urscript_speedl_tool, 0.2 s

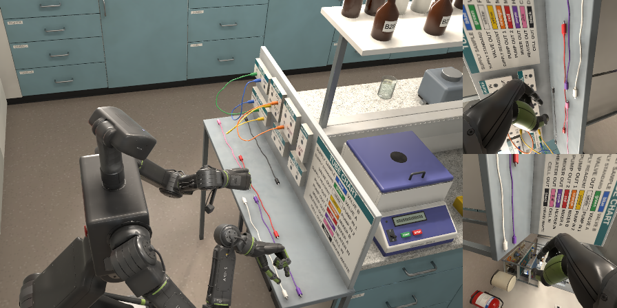R 243 1253 887, 52 60 -60, 76 -1 65, 11, tips 15 28 125, 16 65 125, 6 44 74, -10 40 66, -22 39 60. L 121 1249 1290, 10 60 80, -99 0 12, 11, tips 15 -28 124, 15 -65 125, 6 -43 74, -10 -40 66, -21 -39 59. Base. Camera 1373, 5 66 75, 100 -7 0

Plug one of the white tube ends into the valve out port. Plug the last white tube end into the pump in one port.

speedl(in_tool([0.072, 0.066, 0.074, 0.78, -0.03, 0.62]), a=5) # right
rq_move(225) # right
set_thumb([0.000, 0.000, 0.000]) # right
set_index([0.000, 0.000, 0.000]) # right
set_middle([0.000, 0.000, 0.000]) # right
set_ring([0.000, 0.000, 0.000]) # right
set_little([0.000, 0.000, 0.000]) # right
speedl(in_tool([0.061, -0.069, 0.088, -0.78, -0.01, -0.62]), a=5) # left
rq_move(226) # left
set_thumb([0.000, 0.000, 0.000]) # left
set_index([0.000, 0.000, 0.000]) # left
set_middle([0.000, 0.000, 0.000]) # left
set_ring([0.000, 0.000, 0.000]) # left
set_little([0.000, 0.000, 0.000]) # left
set_base([0.000, 0.000, 0.00])
